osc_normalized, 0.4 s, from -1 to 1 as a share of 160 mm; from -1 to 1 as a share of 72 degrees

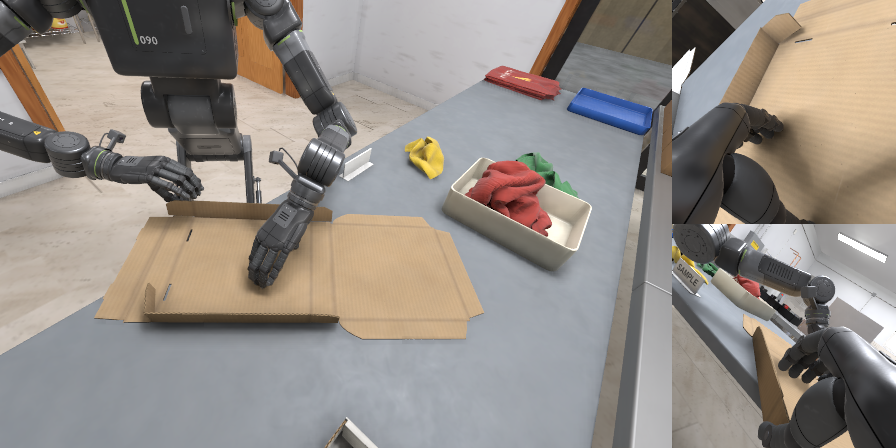R 340 22 53, 16 62 -77, 19 75 64, 57, tips 15 11 124, 21 83 125, 4 83 125, -12 84 121, -28 85 109. L 518 211 15, 3 -1 -100, -65 76 -3, 96, tips 15 9 122, 21 -106 124, 4 -107 126, -13 -107 122, -28 -103 103. Base. Camera 933 202 526, -69 21 -69, 19 98 11

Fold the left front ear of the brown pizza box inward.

[0.251, 0.029, -0.011, 0.000, 0.000, 0.000, -0.18, 0.000, 0.000, 0.000, 0.000, 0.000, 0.000, 0.000, 0.000, 0.000, 0.000, 0.000, 0.000, 0.000, 0.000, 0.000, 0.000, 0.000, 0.000, 0.000, 0.000, 0.000, -1.00, 0.000, 0.000, 0.000, 0.000, 0.000, 0.000, 0.000, 0.000, 0.000, 0.000, 0.000, 0.000, 0.000, 0.000, 0.000, 0.000, 0.000, 0.000]
